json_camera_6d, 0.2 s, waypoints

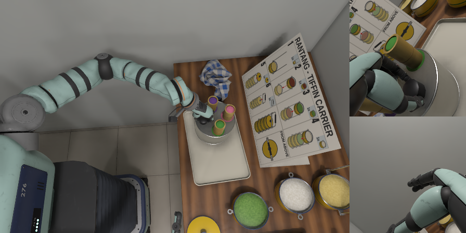R 49 202 389, 45 -87 21, 88 39 -28, 81, tips 13 -10 103, 18 89 104, 3 90 105. L 107 12 836, 6 37 93, -98 -15 13, 16, tips 13 -20 105, 12 -60 106, 6 -37 56. Base. Camera 1707, -7 -38 -92
{"right": {"position": [0.049, 0.202, 0.389], "rotation": [-0.156, -0.312, -0.937, 0.879, 0.390, -0.275], "gripper": 0.081, "thumb": [0.013, -0.010, 0.103], "index": [0.018, 0.089, 0.104], "middle": [0.003, 0.090, 0.105]}, "left": {"position": [0.107, 0.012, 0.836], "rotation": [-0.187, 0.917, -0.352, -0.980, -0.152, 0.126], "gripper": 0.016, "thumb": [0.013, -0.020, 0.105], "index": [0.012, -0.060, 0.106], "middle": [0.006, -0.037, 0.056]}, "base": [0.000, 0.000, 0.000]}

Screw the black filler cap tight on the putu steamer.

{"right": {"position": [0.049, 0.202, 0.389], "rotation": [-0.157, -0.312, -0.937, 0.878, 0.389, -0.277], "gripper": 0.081, "thumb": [0.013, -0.010, 0.103], "index": [0.018, 0.089, 0.104], "middle": [0.003, 0.090, 0.105]}, "left": {"position": [0.108, 0.012, 0.836], "rotation": [-0.577, 0.770, -0.272, -0.814, -0.515, 0.270], "gripper": 0.001, "thumb": [0.014, -0.029, 0.102], "index": [0.014, -0.048, 0.103], "middle": [0.006, -0.037, 0.055]}, "base": [0.000, 0.000, 0.000]}
